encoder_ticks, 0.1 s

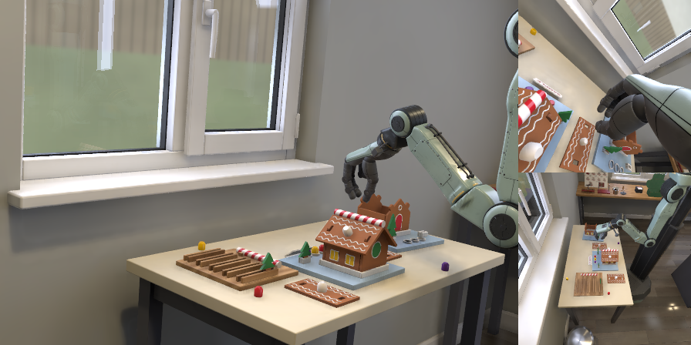R joints 37 -5 136 -14 -88 -3, 389 -297 173, -8 -24 -97, 72 -68 11, 18, tips 19 38 149, 31 74 150, 8 74 150, -13 49 79. Torso joints 688. Base. Camera 524 1464 501, 8 -98 -17, -99 -9 8
2474,1986,3595,1884,1052,2015,18,19,38,149,31,74,150,8,74,150,-13,49,79,688,0,0,2048

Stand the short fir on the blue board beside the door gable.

2407,1990,3606,1900,1029,2094,18,19,37,148,31,74,150,8,74,150,-13,49,80,688,0,0,2048
